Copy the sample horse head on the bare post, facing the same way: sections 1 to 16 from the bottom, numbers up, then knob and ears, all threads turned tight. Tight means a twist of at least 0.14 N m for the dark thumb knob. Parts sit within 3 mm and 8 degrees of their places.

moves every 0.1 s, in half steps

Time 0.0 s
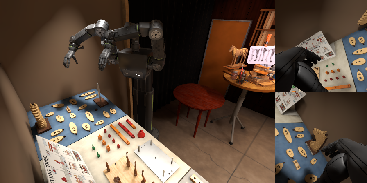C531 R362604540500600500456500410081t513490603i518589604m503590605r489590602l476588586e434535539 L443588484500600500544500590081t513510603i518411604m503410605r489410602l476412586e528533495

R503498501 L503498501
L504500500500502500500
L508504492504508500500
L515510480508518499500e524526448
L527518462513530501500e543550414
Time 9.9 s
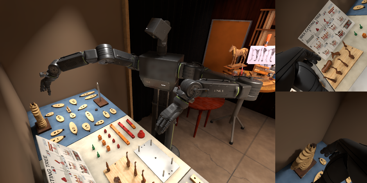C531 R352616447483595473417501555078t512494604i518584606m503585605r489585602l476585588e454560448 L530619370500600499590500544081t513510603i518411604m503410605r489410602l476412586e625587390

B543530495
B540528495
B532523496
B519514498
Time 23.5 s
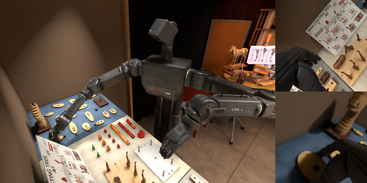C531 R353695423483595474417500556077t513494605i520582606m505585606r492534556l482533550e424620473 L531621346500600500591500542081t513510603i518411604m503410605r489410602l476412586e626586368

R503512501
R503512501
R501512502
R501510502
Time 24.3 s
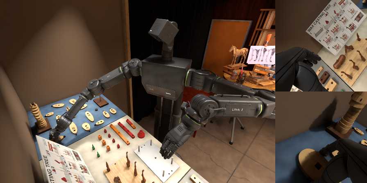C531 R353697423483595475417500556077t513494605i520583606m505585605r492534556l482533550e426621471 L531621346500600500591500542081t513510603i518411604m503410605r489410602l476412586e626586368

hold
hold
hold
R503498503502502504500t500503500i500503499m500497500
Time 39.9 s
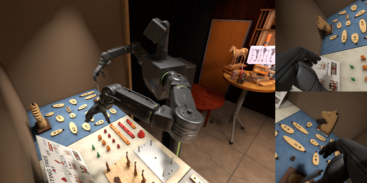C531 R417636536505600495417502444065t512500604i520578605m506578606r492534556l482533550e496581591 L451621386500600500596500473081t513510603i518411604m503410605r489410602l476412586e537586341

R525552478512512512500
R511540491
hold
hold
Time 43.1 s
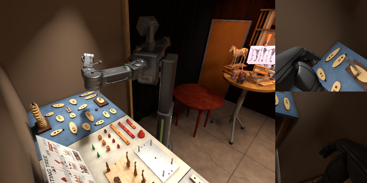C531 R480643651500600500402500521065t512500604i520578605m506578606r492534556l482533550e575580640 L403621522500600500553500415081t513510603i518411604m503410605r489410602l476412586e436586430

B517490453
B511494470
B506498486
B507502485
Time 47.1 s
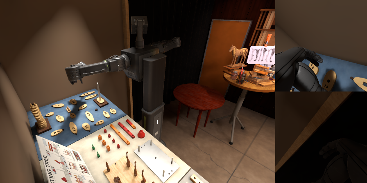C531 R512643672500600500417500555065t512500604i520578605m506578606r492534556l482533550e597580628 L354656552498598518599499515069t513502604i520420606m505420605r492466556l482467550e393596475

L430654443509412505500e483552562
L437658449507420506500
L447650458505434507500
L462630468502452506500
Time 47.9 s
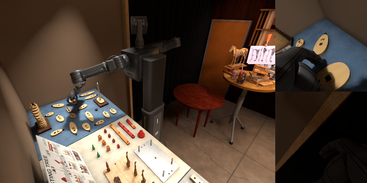C531 R512643672500600500417500555065t512500604i520578605m506578606r492534556l482533550e597580628 L339693542484597518574500567069t513502604i520420606m505420605r492466556l482467550e390611491

L501502497
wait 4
L499500498
hold
hold
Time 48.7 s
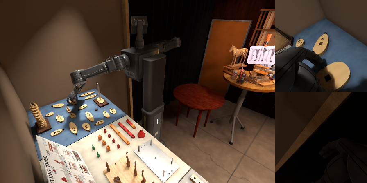C531 R512643672500600500417500555065t512500604i520578605m506578606r492534556l482533550e597580628 L339694542484597518574500568069t513502604i520420606m505420605r492466556l482467550e390611491

hold
L505516496499500503500t500497500i500501500m500502500
L506528493496500506500t500491500i500507500m500508500
L506530493t500487500i500511500m500512500
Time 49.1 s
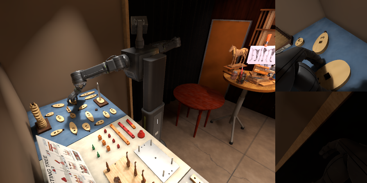C531 R512643672500600500417500555065t512500604i520578605m506578606r492534556l482533550e597580628 L339696541482597517574502567060t513497604i520424606m505425605r492466556l482467550e390613492

Lt500487500i500510500m500512500
Lt500488500i500510500m500512500
Lt500496500i500500499m500502500
Lt500487499i499504500m499505499r500500498l500500499
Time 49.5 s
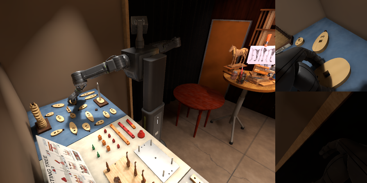C531 R512643672500600500417500555065t512500604i520578605m506578606r492534556l482533550e597580628 L340697541481597516574503568051t513492605i520429605m506430606r492466556l482467550e391614493

Lt501478497i499508500m499509498l501500498
Lt501477497i499510500m499511498r500500497
Lt501476496i499512499m499513498l501499498
L503484497502502499500t501481497i500510499m500511498r500500498l501500498
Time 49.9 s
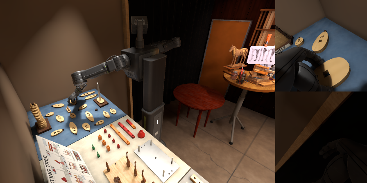C531 R512643672500600500417500555065t512500604i520578605m506578606r492534556l482533550e597580628 L340697541481597516574503567049t513490605i520429606m505430605r492466553l483467547e391614493

L505450496505504496500t501484498i500508500m500509499r500500498l500500498e495466474
L512404497505518496500t501486498i500507499r500500498l500500498
L528364499503536497500t500487499m500507499r500500498l500500498
L543338499501556497500t500488499i499506500r500500498
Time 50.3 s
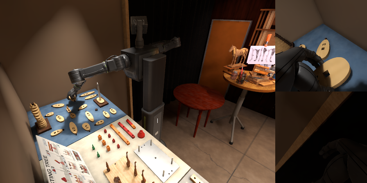C531 R512643672500600500417500555065t512500604i520578605m506578606r492534556l482533550e597580628 L342683541485597520581501558049t513491605i520429605m506430605r492467550l482467545e390607485

L555326500501572497500m500506499r500500498l500499498
L563324499499584498500t501489499i499505500r500499498
L572328500500594500500i500505500
L577342502500604500500l500499499
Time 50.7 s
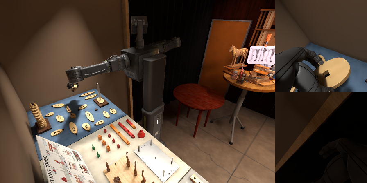C531 R512643672500600500417500555065t512500604i520578605m506578606r492534556l482533550e597580628 L352655541496597524599500516050t513492605i520429606m506430605r492466548l482466543e397596466

L584364503500610500500r499499499
L587398504502616499500m499505499
L587434506502618499500
L585464505502618499500
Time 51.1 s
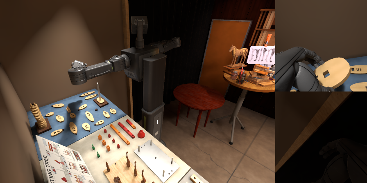C531 R512643672500600500417500555065t512500604i520578605m506578606r492534556l482533550e597580628 L367640542511597520589499454050t513491605i520429606m505430605r491465547l482465543e407591452

L586482507502616499500
L586490507504614498500t500490499m500505499r500499500
L586494507504616498500
L588496508504616498500
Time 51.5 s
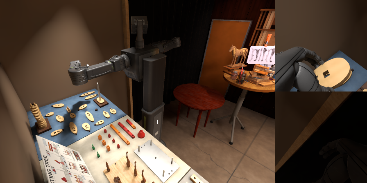C531 R512643672500600500417500555065t512500604i520578605m506578606r492534556l482533550e597580628 L381638543521597510544499410050t513492604i520429606m505430605r491464547l482465543e410590449

L588496508504618498500
L591498509504618498500
L591498509502618499500
L591498509501616497500
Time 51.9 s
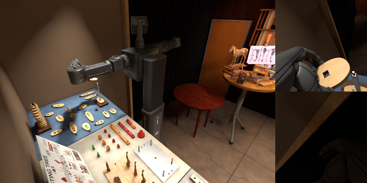C531 R512643672500600500417500555065t512500604i520578605m506578606r492534556l482533550e597580628 L395638544523597495481500402050t512492604i520429606m505430605r491464547l482465543e406591454

Re499500498 L593496508499616498500e447504569
L586496507501608497500t501490499
L571496504499592498500
L551498502499566498500
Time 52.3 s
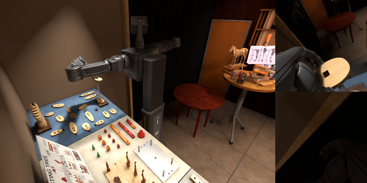C531 R512643672500600500417500555065t512500604i520578605m506578606r492534556l482533550e597580628 L408638545517597483431500428050t513492604i520429606m505430605r491464547l482465543e398592465

L530498500499538498500
hold
hold
hold
hold
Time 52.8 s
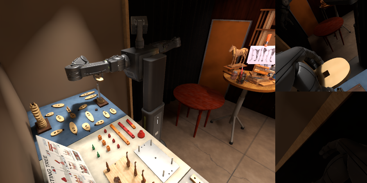C531 R512643672500600500417500555065t512500604i520578605m506578606r492534556l482533550e597580628 L410638545516597481423500436050t513492604i520429606m505430605r491464547l482465543e396592468

L484508479503502497500t501487499i499506500m500507499
L470516461504502494500t501478497i499511499m500511498l500500501
L469526459t502470494i499515499m500515497
L482530473i499515498
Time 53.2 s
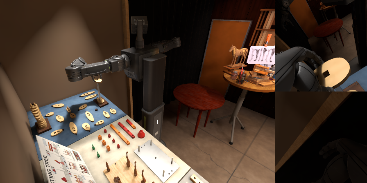C531 R512643672500600500417500555065t512500604i520578605m506578606r492534556l482533550e597580628 L407640541518597483422503437048t513491604i520429606m505431605r491464547l482465543e397592465

L493534488t502470493i499515498m500515496
L498534496t502469493l500500499
L502534499
L502532499500500500500
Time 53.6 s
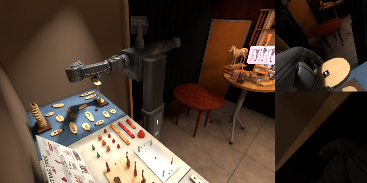C531 R512643672500600500417500555065t512500604i520578605m506578606r492534556l482533550e597580628 L406646540518597483422503437048t513491605i520430605m505431605r491464547l481465543e398593465

hold
L501512497
hold
hold
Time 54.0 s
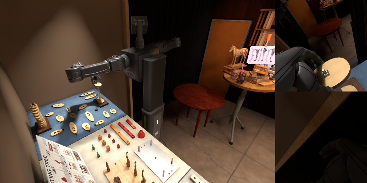C531 R512643672500600500417500555065t512500604i520578605m506578606r492534556l482533550e597580628 L406649540518597483423504437048t513491605i520430605m505431605r491464547l481465543e397594466

hold
hold
L501526497
L501554497
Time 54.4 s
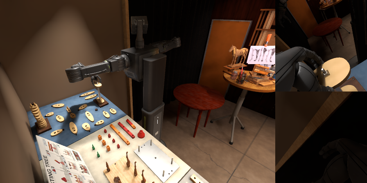C531 R512643672500600500417500555065t512500604i520578605m506578606r492534556l482533550e597580628 L406651540518597483422504437048t513491605i520430605m505431605r491464547l481465543e397594466

L499586498
L500602500
L500612500
L501614497e486526532
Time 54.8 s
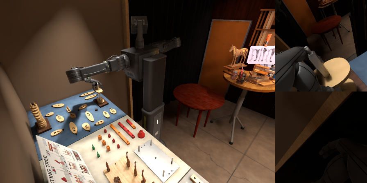C531 R512643672500600500417500555065t512500604i520578605m506578606r492534556l482533550e597580628 L406667540519597483422504437048t513491605i520430605m506431605r491464547l481465543e396598469

L501614497
L501610497
L502600499
L501584497t502476496i499511499m500511498
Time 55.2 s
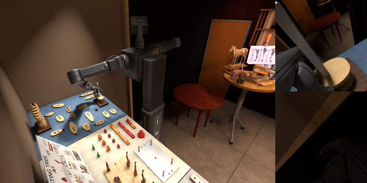C531 R512643672500600500417500555065t512500604i520578605m506578606r492534556l482533550e597580628 L406685540519597483422504437048t513491605i520430605m506431605r491464547l481465543e393603475

L501554497t501492500i500504500m500504500
Lt500501500i500499500m500499500
Lt500501500i500499500m500499500
Lt500501500i500498500m500498500
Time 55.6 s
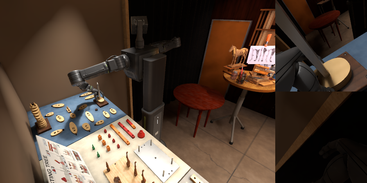C531 R512643672500600500417500555065t512500604i520578605m506578606r492534556l482533550e597580628 L406690540518597483422503437052t513493605i520428605m506429605r491464547l481465543e393606478

L501500497t500502500i500498500m500498500
Lt500506500i500494500m500495500r500501501l500500501
Lt500507500i500493500m500493500r500501504
Lt500505500i500496500m500495500r500501503l501502504
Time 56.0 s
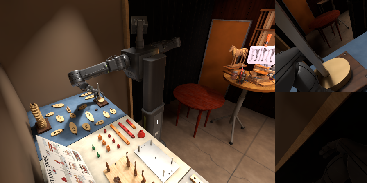C531 R512643672500600500417500555065t512500604i520578605m506578606r492534556l482533550e597580628 L406690540518597483422503437064t513499605i520422606m506423606r491465550l481465544e393606477

Lr500501506l501503504
Li500501500l501501504
Lt500499500l500500503
Lr500500502
hold
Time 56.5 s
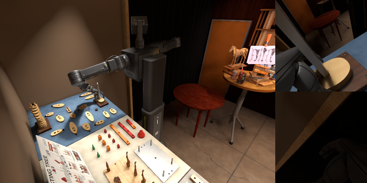C531 R512643672500600500417500555065t512500604i520578605m506578606r492534556l482533550e597580628 L406690540518597483422503437065t513499605i520422606m506422605r492466555l482467549e393606477

Ll501500501
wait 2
L495478509498500501500t500506500i500494500m500494500l500500501
L486456519
L473436529497498503500
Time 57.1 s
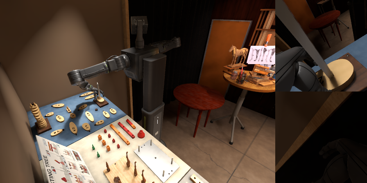C531 R512643672500600500417500555065t512500604i520578605m506578606r492534556l482533550e597580628 L405686542518597482422503437075t513505605i520416606m506417606r492466555l482467550e393605478

L463422531498496505500
L451398519501488506500
L442374503503482507500
L427362488508472508500
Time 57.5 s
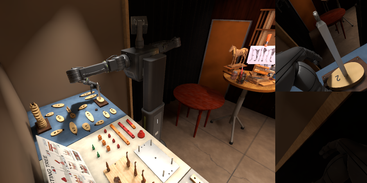C531 R512643672500600500417500555065t512500604i520578605m506578606r492534556l482533550e597580628 L396669545515597484427500432077t513505605i520416606m506416605r492466555l482467550e393600475

L412368477509464511500
L390402471513454514500
L368440468512446517500
L350472467513438520500
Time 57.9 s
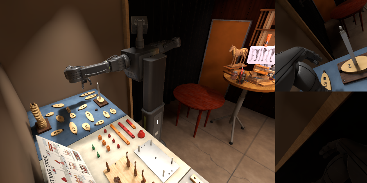C531 R512643672500600500417500555065t512500604i520578605m506578606r492534556l482533550e597580628 L378654541511599493447500415077t513505605i520416606m506416605r492466555l482467550e397595466

L340488462512434523500
L335496460509430527500
L333498461507430527500e499494498
L333500461504430529500e492494512
